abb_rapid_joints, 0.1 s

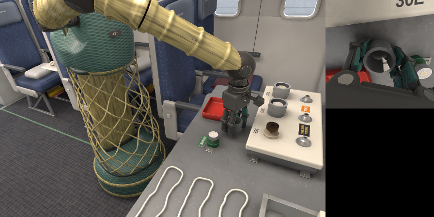R joints 106 5 48 77 -61 -56 -122, 829 89 32, 0 0 -100, -2 -100 0, 54. Torso joints 691. Camera 1183 -465 553, -68 48 -56, 62 78 -10
MoveAbsJ [105.5,4.7,47.7,76.5,-61.0,-56.4,-121.7], vmax, fine, tool0;
g_MoveTo 54.2;
Set_torso [691.1];

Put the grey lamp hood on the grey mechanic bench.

MoveAbsJ [104.9,4.5,47.4,76.4,-61.5,-55.6,-121.4], vmax, fine, tool0;
g_MoveTo 43.1;
Set_torso [692.1];
